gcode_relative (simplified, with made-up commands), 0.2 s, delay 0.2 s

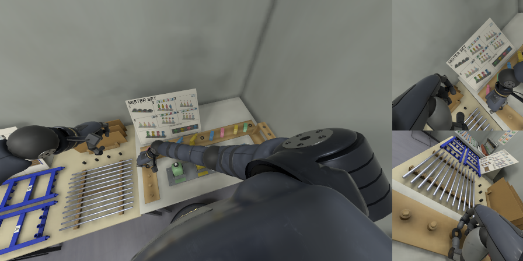R 505 61 21, 1 0 -100, 42 91 0, 9, tips 18 29 107, 18 63 108, 7 44 67, -10 41 59, -22 40 54. L 500 120 373, 0 0 -100, -88 48 0, 24, tips 16 -20 106, 17 -74 107, 6 -44 74, -10 -40 66, -21 -39 59. Base. Head -31 56. Camera 111 -36 829, 48 -29 -83, -52 -85 0

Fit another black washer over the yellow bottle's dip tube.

T1 G91 G1 X-6.3 Y-9.9 Z43.9 A0.0 B-0.1 C-1.5 S0.0
T2 G91 G1 X0.0 Y0.0 Z0.0 A0.0 B0.0 C0.0 S24.2
